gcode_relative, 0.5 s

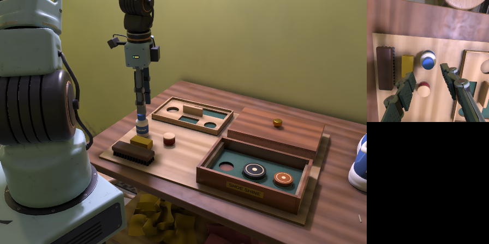R 428 234 124, 0 -1 -100, 80 60 -1, 51. Base. Camera -156 -484 592, 62 60 -50, 69 -72 0

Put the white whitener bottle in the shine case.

G91 G1 X-1.9 Y8.9 Z-0.3
